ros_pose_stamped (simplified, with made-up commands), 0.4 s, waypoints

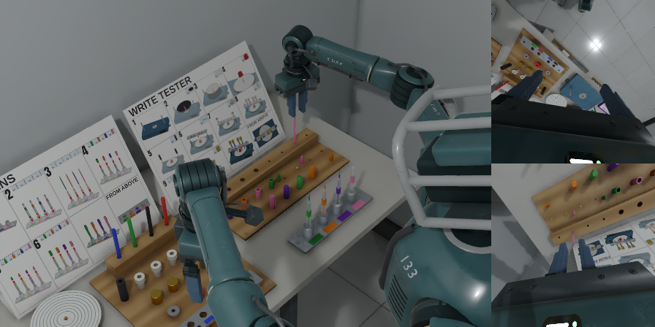R 456 -602 1013, 0 1 -100, 64 77 1, 22. L 453 110 1203, 0 0 -100, 0 100 0, 110. Base. Camera 144 819 2134, 23 -71 -67, -96 -27 -4
right_pose: {position: {x: 0.4557, y: -0.6016, z: 1.0128}, orientation: {x: -0.341, y: -0.940, z: -0.004, w: 0.004}}
right_gripper: {position: 0.0221}
left_pose: {position: {x: 0.4528, y: 0.1098, z: 1.2028}, orientation: {x: 0.000, y: 1.000, z: 0.000, w: 0.000}}
left_gripper: {position: 0.1100}
base: {forward: 0.0000, left: 0.0000, turn_left: 0.000}

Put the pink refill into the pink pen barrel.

right_pose: {position: {x: 0.4644, y: -0.6124, z: 1.0095}, orientation: {x: -0.340, y: -0.940, z: 0.000, w: -0.001}}
left_pose: {position: {x: 0.4527, y: 0.1103, z: 1.2031}, orientation: {x: 0.000, y: 1.000, z: 0.000, w: 0.000}}
